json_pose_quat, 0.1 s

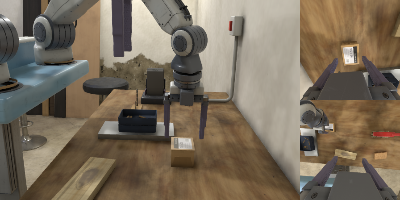R 572 -210 315, 0 0 -100, 0 -100 0, 80. L 700 -36 77, 0 14 -99, -100 0 0, 78. Camera 665 -758 367, -7 96 -27, 100 8 1
{"right": {"position": [0.572, -0.210, 0.315], "rotation": [0.000, 1.000, 0.000, 0.000], "gripper": 0.080}, "left": {"position": [0.700, -0.036, 0.077], "rotation": [0.049, -0.704, 0.706, 0.053], "gripper": 0.078}}

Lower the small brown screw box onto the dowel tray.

{"right": {"position": [0.571, -0.210, 0.315]}, "left": {"position": [0.698, -0.036, 0.047]}}
